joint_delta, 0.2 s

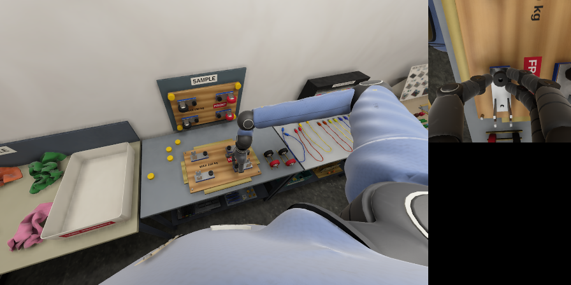R joints 76 51 -106 126 -73 -24 166, 516 -255 63, 1 0 -100, 100 -6 1, 24, tips 0 -24 177, 15 22 178, -15 22 178. Torso joints 848. Camera 130 -24 856, 60 -13 -79, -22 -98 0

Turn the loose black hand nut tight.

R523508514526471524524521t500491500i500513500m500511500
